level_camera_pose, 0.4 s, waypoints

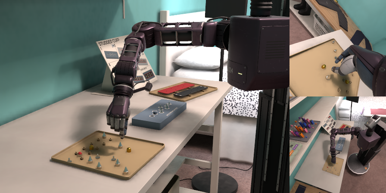R -67 410 1020, 1 100 0, -20 0 -98, 6, tips 13 26 104, 13 52 106, 6 37 62, -9 34 55, -18 33 50. Base. Camera 475, 0 27 96, 100 0 0
R483603505501600500480500402006t500500500i500500500m500500500r500500500l500500500 B500500500

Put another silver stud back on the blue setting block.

R476607490500600500479500402005l500500499
